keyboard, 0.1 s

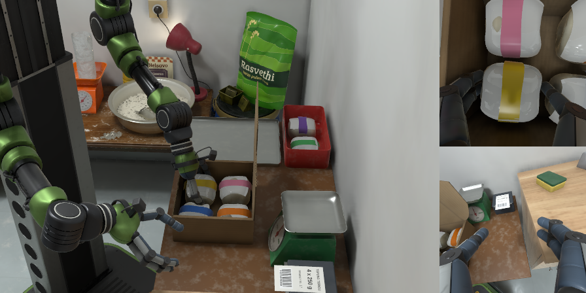R -96 869 828, 85 52 -5, -11 8 -99, 82, tips 0 -50 146, 12 49 147, -12 49 147. L -46 1053 1218, 34 93 13, -4 15 -99, 92, tips 0 56 146, 12 -54 147, -12 -53 147. Base. Camera 1098, 0 60 80, 100 0 0

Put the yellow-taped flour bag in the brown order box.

R> x19 thumb 0 4 0 index 0 -4 0 middle 0 -4 0 L> a2 r19 s1 z7 thumb 0 1 0 middle 0 -1 0
